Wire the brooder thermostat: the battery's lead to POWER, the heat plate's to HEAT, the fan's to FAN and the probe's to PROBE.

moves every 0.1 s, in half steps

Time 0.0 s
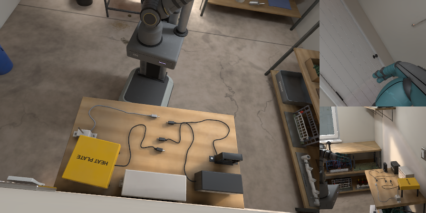C563 R450592397495519402400501505081t513490603i518589604m503590605e555601444

R497500499
B503503503
B511512512
B522524523
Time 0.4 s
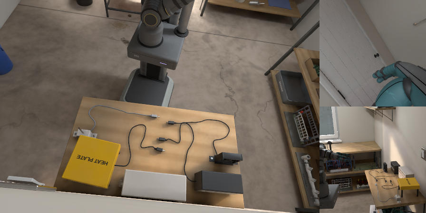C563 R453591394497519402400501503081t513490603i518589604m503590605e556601443

B532535533
B538541539
B540544542
B539543540
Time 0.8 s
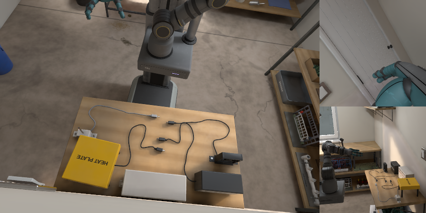C563 R471592371506519402400501494081t513490603i518589604m503590605e570601430

B534537535
B525527526
B514515515
hold
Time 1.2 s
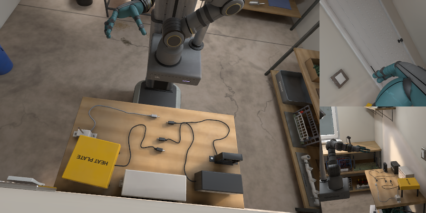C563 R488592354514519403401501486081t513490603i518589604m503590605e581601421

hold
hold
hold
hold
